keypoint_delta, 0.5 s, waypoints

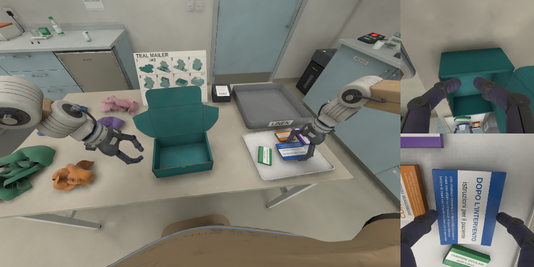R 434 521 338, -11 99 -1, 11 0 -99, 82, tips 0 -49 146, 0 49 147. L -224 428 260, 40 90 17, -18 -10 98, 16, tips 0 17 146, 0 -16 146. Base. Head -10 50. Camera 560, 0 77 64, 100 0 0

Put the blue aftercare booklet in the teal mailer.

R384442483550500490453499536t500508500i500489500 L500500500500500495498499504t500500500i500499500 B500500500
